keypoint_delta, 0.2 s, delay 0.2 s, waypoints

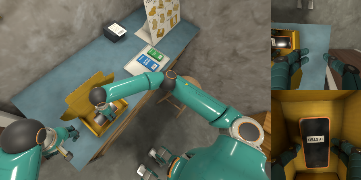R -89 682 173, 1 100 -1, 77 -1 -64, 73, tips 0 -45 145, 12 45 146, -12 44 147. L -204 537 17, -1 100 -3, -63 -3 -78, 33, tips 0 26 145, 12 -24 146, -12 -24 147. Base. Camera 1552, 10 90 42, 99 -11 0

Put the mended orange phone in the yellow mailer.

R500498500492499507509499493t500496500i500505500m500507499 L499501500504499504498499497t500500500i500500500m500500500 B500500500
